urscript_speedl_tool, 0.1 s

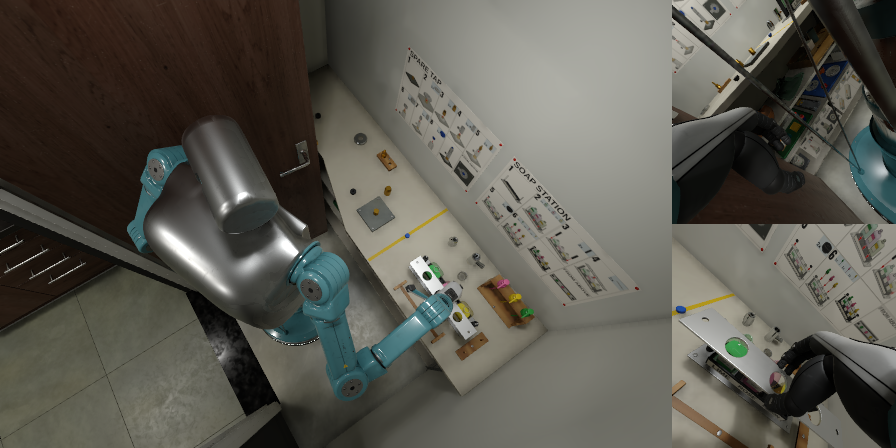R 319 1154 175, 1 100 1, 84 -2 54, 41, tips 15 20 124, 24 75 125, 6 75 125. L -307 1374 498, 4 100 0, -98 4 -21, 45, tips 15 -17 124, 24 -76 125, 7 -77 125. Base. Camera 2169, -2 94 34, 100 2 0

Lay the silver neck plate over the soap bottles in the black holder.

speedl(in_tool([-0.003, 0.115, 0.045, 0.00, 0.00, 0.00]), a=5) # right
rq_move(186) # right
set_thumb([0.000, 0.000, 0.000]) # right
set_index([0.000, 0.000, 0.000]) # right
set_middle([0.000, 0.000, 0.000]) # right
speedl(in_tool([0.000, 0.000, 0.000, 0.00, 0.00, 0.00]), a=5) # left
rq_move(135) # left
set_thumb([0.000, 0.000, 0.000]) # left
set_index([0.000, 0.000, 0.000]) # left
set_middle([0.000, 0.000, 0.000]) # left
set_base([0.000, 0.000, 0.00])
